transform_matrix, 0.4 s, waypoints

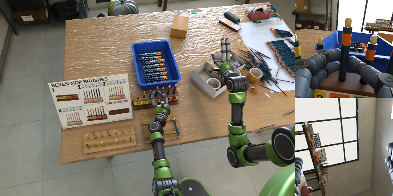R 598 -462 1159, 88 -41 26, -23 11 97, 126, tips 0 -75 146, 12 74 147, -12 74 147. L 690 -158 875, 94 -33 1, -33 -94 0, 8, tips 0 13 145, 12 -12 146, -12 -12 147. Base. Camera 195 296 1912, 41 -32 -85, -57 -82 3
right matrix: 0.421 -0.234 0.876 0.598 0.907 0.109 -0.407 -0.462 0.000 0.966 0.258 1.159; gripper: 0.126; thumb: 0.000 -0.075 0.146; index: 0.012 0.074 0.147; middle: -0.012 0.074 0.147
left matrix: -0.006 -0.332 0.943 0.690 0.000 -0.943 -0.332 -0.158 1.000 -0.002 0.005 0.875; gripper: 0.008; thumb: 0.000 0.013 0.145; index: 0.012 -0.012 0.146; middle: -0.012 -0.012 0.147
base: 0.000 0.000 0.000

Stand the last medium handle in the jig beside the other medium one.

right matrix: 0.421 -0.235 0.876 0.598 0.907 0.111 -0.406 -0.462 -0.001 0.966 0.260 1.159
left matrix: -0.004 -0.332 0.943 0.690 -0.001 -0.943 -0.332 -0.158 1.000 -0.002 0.003 0.859; gripper: 0.000; thumb: 0.000 0.002 0.141; index: 0.012 -0.003 0.143; middle: -0.012 -0.002 0.143
